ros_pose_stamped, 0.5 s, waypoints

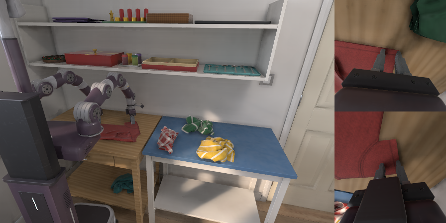R 565 -266 818, 0 0 -100, 90 44 0, 32. L 510 4 815, -1 0 -100, 100 -5 -1, 29. Base. Camera -748 -674 1537, 90 8 -42, 10 -100 1
right_pose: {position: {x: 0.5652, y: -0.2665, z: 0.8183}, orientation: {x: 0.528, y: 0.849, z: 0.000, w: 0.002}}
right_gripper: {position: 0.0323}
left_pose: {position: {x: 0.5097, y: 0.0044, z: 0.8145}, orientation: {x: -0.724, y: -0.690, z: 0.002, w: 0.005}}
left_gripper: {position: 0.0292}
base: {forward: 0.0000, left: 0.0000, turn_left: 0.000}

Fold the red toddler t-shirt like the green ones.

right_pose: {position: {x: 0.5649, y: -0.2656, z: 0.8124}, orientation: {x: 0.528, y: 0.849, z: 0.000, w: 0.002}}
left_pose: {position: {x: 0.5096, y: 0.0045, z: 0.8113}, orientation: {x: -0.724, y: -0.690, z: 0.001, w: 0.005}}
